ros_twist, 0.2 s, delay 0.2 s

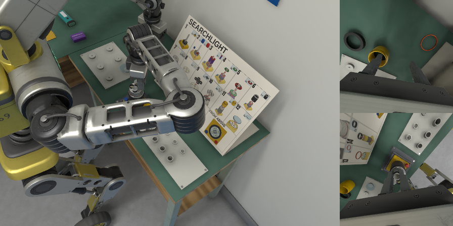R 343 -58 141, 0 0 -100, -62 -78 0, 17. L 505 176 74, 0 0 -100, 39 -92 0, 76. Base. Camera 89 -610 860, 32 46 -83, 87 -49 6

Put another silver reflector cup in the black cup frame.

right_twist: {linear: {x: 0.000, y: 0.000, z: 0.000}, angular: {x: 0.00, y: 0.00, z: 0.00}}
right_gripper: {position: 0.032}
left_twist: {linear: {x: 0.000, y: 0.000, z: 0.000}, angular: {x: 0.00, y: 0.00, z: 0.00}}
left_gripper: {position: 0.076}
cmd_vel: {linear: {x: 0.000, y: 0.000}, angular: {z: 0.00}}
